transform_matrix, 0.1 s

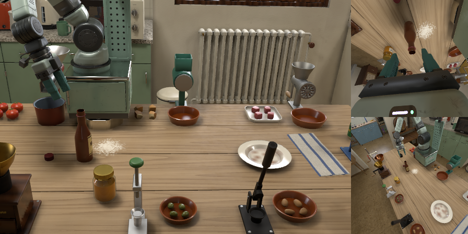R 305 -89 264, 9 39 -92, -98 22 0, 62. Camera 1528 221 792, -89 6 -45, 5 100 3
matrix: -0.201 -0.976 0.090 0.305 -0.894 0.220 0.391 -0.089 -0.401 -0.002 -0.916 0.264; gripper: 0.062

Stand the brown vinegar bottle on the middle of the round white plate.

matrix: -0.263 -0.955 0.136 0.304 -0.853 0.296 0.431 -0.058 -0.452 -0.003 -0.892 0.248
